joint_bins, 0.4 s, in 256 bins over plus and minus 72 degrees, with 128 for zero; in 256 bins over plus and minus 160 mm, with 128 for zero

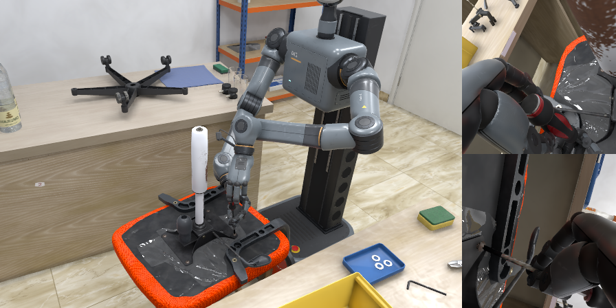R joints 35 -2 -45 42 -75 35 16, 568 218 696, 68 52 -51, -61 80 0, 0, tips 17 42 123, 24 52 125, 6 45 123, -13 54 120. L joints 53 62 -68 114 43 -92 114, 571 229 824, -6 -6 -100, -65 -76 9, 30, tips 16 -25 122, 26 -71 124, 6 -71 123, -13 -40 64. Torso joints 587. Camera 1091 1026 1584, -45 -71 -54, -86 51 3

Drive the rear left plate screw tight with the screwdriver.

128 128 128 128 128 128 128 0 128 128 128 128 128 128 128 128 128 128 128 128 129 127 127 127 129 128 128 86 128 137 131 128 125 129 128 125 130 128 128 131 128
